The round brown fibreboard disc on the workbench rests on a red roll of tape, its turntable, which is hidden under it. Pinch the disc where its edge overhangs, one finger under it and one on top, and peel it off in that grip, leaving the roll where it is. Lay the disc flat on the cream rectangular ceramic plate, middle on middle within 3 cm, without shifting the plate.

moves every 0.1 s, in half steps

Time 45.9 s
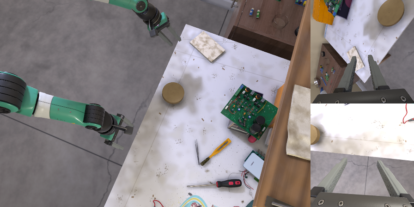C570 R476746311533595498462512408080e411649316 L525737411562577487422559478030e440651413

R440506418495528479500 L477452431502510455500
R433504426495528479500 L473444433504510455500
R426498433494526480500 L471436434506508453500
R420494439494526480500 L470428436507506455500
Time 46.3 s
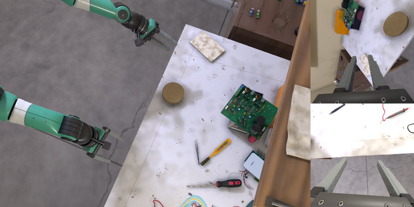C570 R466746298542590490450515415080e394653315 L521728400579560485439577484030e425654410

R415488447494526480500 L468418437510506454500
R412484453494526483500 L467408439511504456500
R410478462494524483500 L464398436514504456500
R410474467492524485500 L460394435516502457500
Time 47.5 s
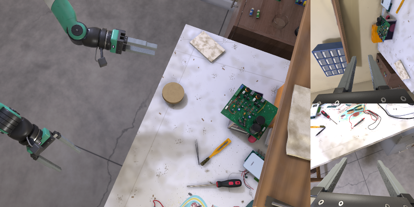C570 R430734288554577466429521433080e356648334 L503691373598518488482598502030e410653423

R496498499
hold
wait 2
R500502500 L500502500
R500508500e499508499 L500508500e500508500
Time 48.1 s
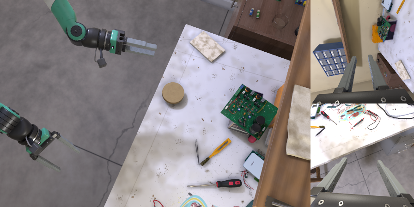C570 R430734288554577466429521433080e356648335 L503690372598517488483598502030e410653423

R500518500e499518499 L500518500e500518500
R500528500e499530499 L500530500e499530501
R500538500e500540500 L500540500e499540501
R500548500e500548500 L500548500e500548500
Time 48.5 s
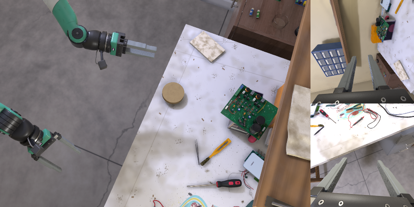C570 R430737288554577466429521433080e356652334 L503695372598517488483598502030e410657423

R500558500e503554497 L500558500e501554499
R500568500e505558494 L500566500e504556496
R500564500e504558496 L500564500e503556497
R500562500e503556497 L500562500e501556499
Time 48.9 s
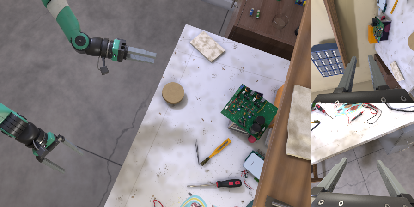C570 R430748288554577466429521433080e356661334 L503705372598517488483598502030e411666423

R500556500e500556500 L500558500e500556500
R500558500e500556500 L500556500e500556500
R500556500e500556500 L500556500e500556500
R500554500e500556500 L500554500e499556501
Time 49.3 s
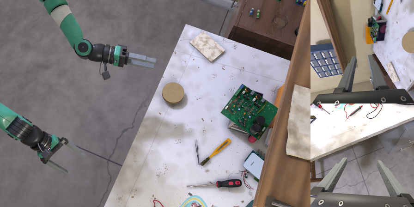C570 R430757288554577466429521433080e356670334 L503714372598517488483598502030e411675422

R500556500e500556500 L500556500e500556500
R500554500e497556500 L500554500e499556501
R500556500e500556500 L500556500e500556500
R500554500e497556500 L500554500e499556501
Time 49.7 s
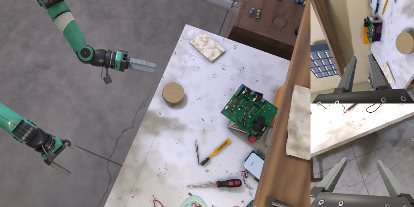C570 R430766288554577466429521433080e356679334 L503723372598517488483598502030e411684423

R500558500e500556500 L500556500e500556500
R500556500e500556500 L500556500e500556500
R500558500e500556500 L500558500e500556500
R500554500e497556500 L500556500e500556500
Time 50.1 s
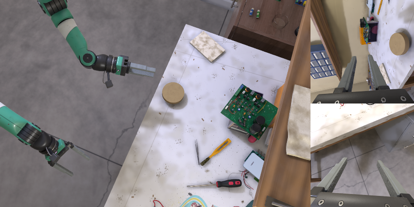C570 R430775288554577466429521433080e356689334 L503732372598517488483598502030e411693423

R500556500e499556501 L500556500e500556500
R500556500e500556500 L500556500e500556500
R500558500e500556500 L500556500e500556500
R500556500e500556500 L500556500e500556500
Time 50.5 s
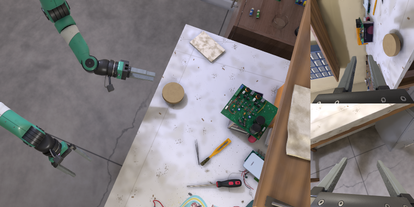C570 R430784288554577466429521433080e356698334 L503741372598517488483598502030e411702423

R500554500e497556500 L500554500e499556501
R500554500e497556500 L500556500e499556501
R500556500e499556501 L500556500e499556501
R500558500e500556500 L500558500e500556500
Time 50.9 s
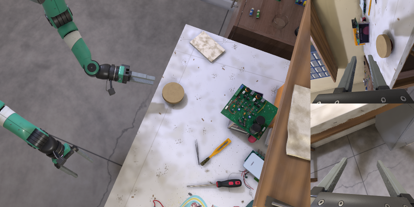C570 R430793288554577466429521433080e356707334 L503750372598517488483598502030e411711423

R500556500e500556500 L500556500e500556500
R500556500e500556500 L500556500e500556500
R500552500e497554500 L500552500e499556501
R500548500e494554503 L500548500e497554503
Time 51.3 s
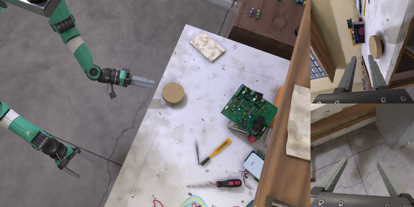C570 R430803288554577466429521433080e356716334 L503760372598517488483598502030e411721423

R500538500e493546504 L500538500e496550504
R500528500e494534503 L500528500e496536504
L500516500
hold
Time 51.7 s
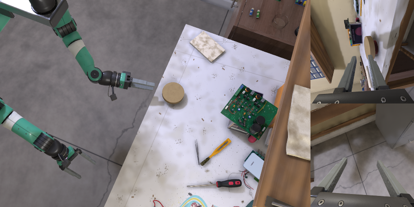C570 R430808288554577466429521433080e355722334 L503765372598518488483598502030e410727423

hold
hold
R500502500 L506514500
L514528500
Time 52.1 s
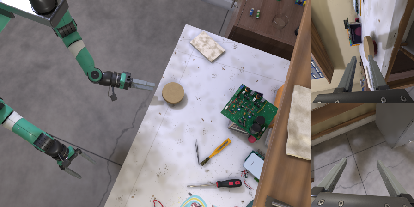C570 R430808288554577466429521433080e356723334 L504766372598518488483598502030e410727423

L527544498
L535552498
L544548497
L545536496
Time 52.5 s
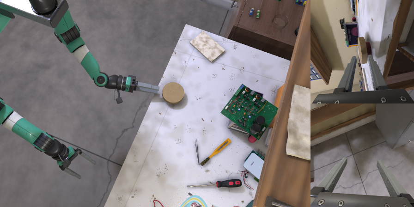C570 R430808288554577466429521433080e356723334 L509773372598517488483599502030e414729417

L542522496
L537510496
L530504498
L521502498
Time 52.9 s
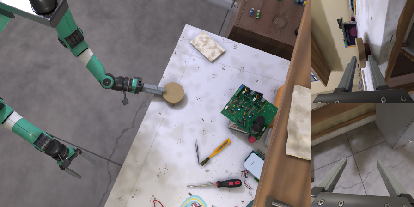C570 R430808288554577466429521433080e356723334 L515775371598517488483598502030e418729412

L514500497
L507500498
hold
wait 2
L500500500500500500470
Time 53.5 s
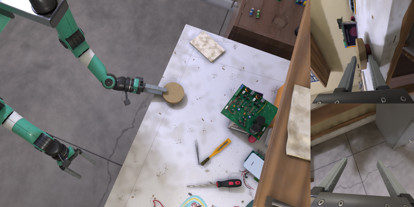C570 R430808288554577466429521433080e356723334 L517775371598518488483598502030e419729411

hold
hold
hold
L500502500
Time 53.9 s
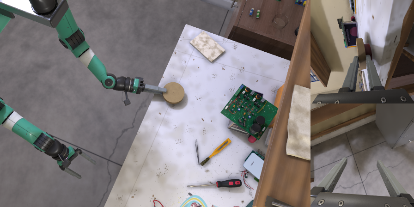C570 R430808288554577466429521433080e356723334 L517775371598517488483599502019e419729411

L500496500
L503486500
L503476500
L503468500
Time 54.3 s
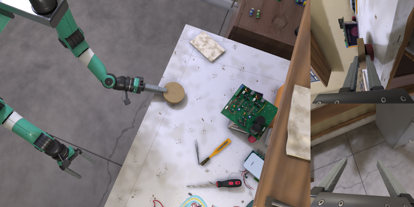C570 R430808288554577466429521433080e356723334 L517773371598517488483599502018e418729411

L500466500
L499464499
L500474500
hold
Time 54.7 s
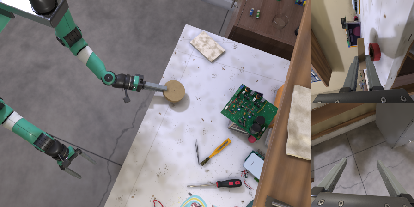C570 R430808288554577466429521433080e356723334 L517768371598518488482598502017e416729414

hold
hold
hold
L509490511500498500500
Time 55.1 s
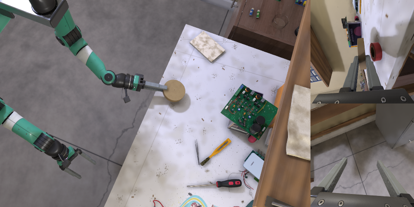C570 R430808288554577466429521433080e356723334 L517767371598518488482598502017e415729414

L519482526499494501500
L538472550500488503500
L552468571499482504500
L566466587499476504500
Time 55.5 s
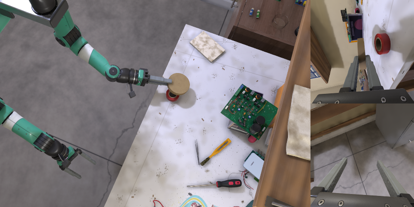C570 R430808288554577466429521433080e356723334 L523763379598520494480598500017e415729414

L574468600499472504500
L580472608499470504500
L581476612500468506500
L583480614499466507500
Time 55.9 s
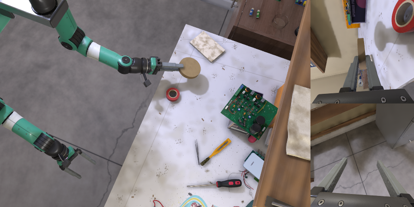C570 R430808288554577466429521433080e356723334 L536759396597522510478597496017e419729410

L583486614499464510500
L584494615499464513500
L583498614498466514500
L577506608496468516500
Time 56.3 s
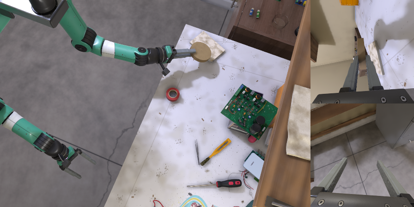C570 R430808288554577466429521433080e356723334 L550758414592529528473596490017e432728408

L568510597495472517500
L556518583495474517500
L546524568495478517500
L533528550495484514500
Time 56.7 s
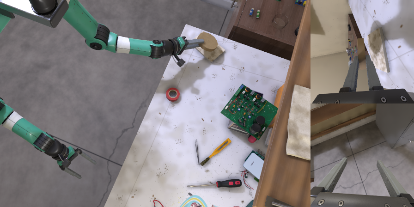C570 R430808288554577466429521433080e356723334 L559761428584538539466593483017e447724408

L522524532496488513500
L510518518
hold
hold
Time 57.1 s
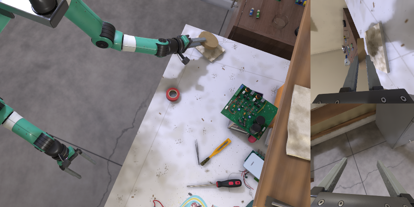C570 R430808288554577466429521433080e356723334 L561763431580542542462591481017e453721408

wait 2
L498506496
L496514493
L496522493500498500500
L496524496
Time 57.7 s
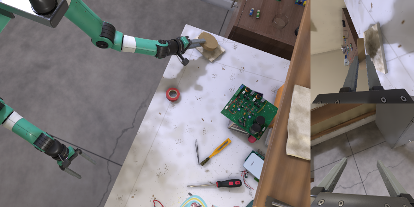C570 R430808288554577466429521433080e356723334 L561765430580542542462591481017e453721408

L499520499
L500514500
L500508500
hold
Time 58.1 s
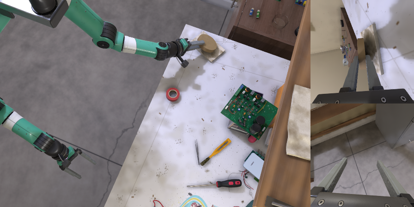C570 R430808288554577466429521433080e356723334 L560768430580542543462591480017e454720408

hold
hold
L500500500500500500540
L500502500500500500540
L500502500500500500540
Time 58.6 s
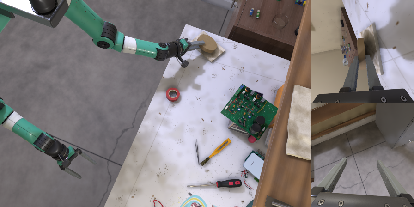C570 R430808288554577466429521433080e356723334 L560768430580542543463591480018e454720408

L500502500500500500540
L500500500500500500540
L500500500500500500533
hold
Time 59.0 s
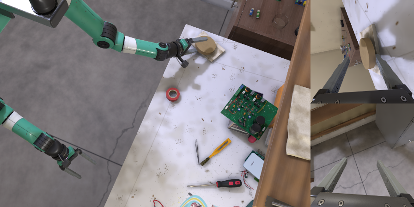C570 R430808288554577466429521433080e356723334 L560769430580542543463591480069e454720408

hold
hold
hold
L501502501
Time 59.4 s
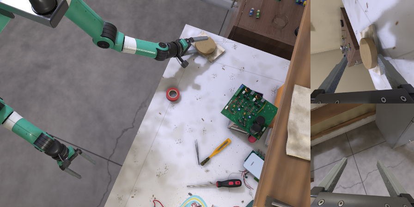C570 R430808288554577466429521433080e356723334 L560769430580542543463591480080e454720408

L501504501
L501504501
L497506500
L496504499
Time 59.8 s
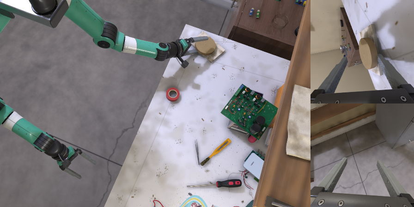C570 R430808288554577466429521433080e356723334 L561769430580542543463591480080e455720408

L490504496
L486502492
L480500489
L476496485
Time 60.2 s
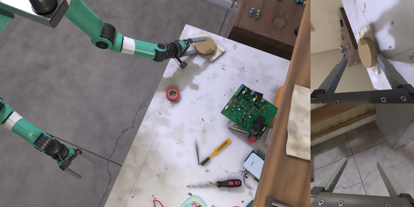C570 R430808288554577466429521433080e356723334 L559770429580542543463591480080e452721407

L473484485
L470468482
L463450481
L458434477
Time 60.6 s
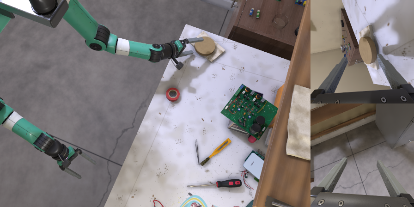C570 R430808288554577466429521433080e356723334 L554767427580542543463591480080e446724407

L457432476
L461438480
L474460487500500500500
hold
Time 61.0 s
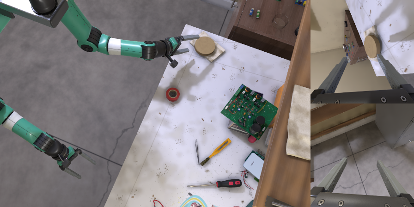C570 R430808288554577466429521433080e356723334 L547756423580542543462591480080e438727407

hold
hold
L500498500
hold
hold
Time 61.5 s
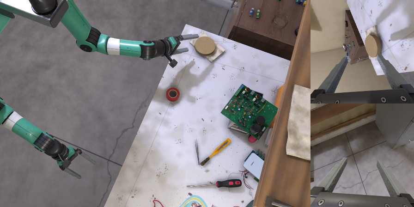C570 R430808288554577466429521433080e356723334 L547755423580542543463591480080e437727407

hold
hold
hold
hold
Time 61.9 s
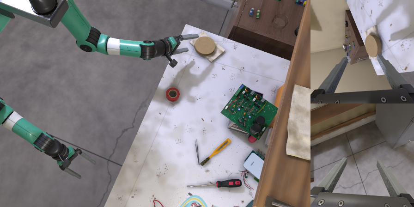C570 R430808288554577466429521433080e356723334 L547755423580542543463591480080e437727407

hold
hold
hold
hold
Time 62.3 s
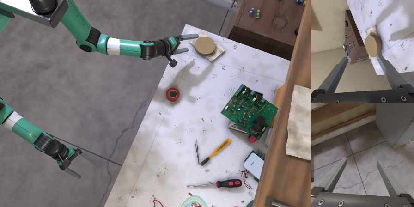C570 R430808288554577466429521433080e356723334 L547755423580542543463591480080e437727407

done
